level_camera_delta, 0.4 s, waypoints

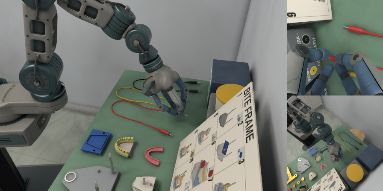R 98 540 612, 45 87 -20, -28 35 90, 22, tips 0 -29 157, 13 0 159, 0 13 159, -18 0 157. Base. Camera 607, -1 62 78, 100 2 0

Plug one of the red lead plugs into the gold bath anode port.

R529500497499486498485t500500500i488500494m500488494r500500500 B500500500
